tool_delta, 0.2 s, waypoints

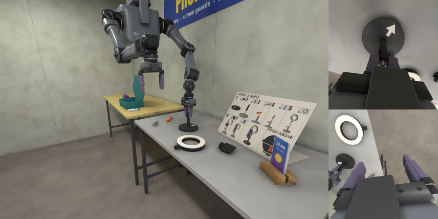R -62 80 741, 0 100 0, -87 0 -49, 94. L 165 316 1026, 0 100 0, 73 0 -68, 24. Base. Camera 417, -1 25 97, 100 3 0

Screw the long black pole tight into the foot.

R500500500 L499501500500500541476 B500500500
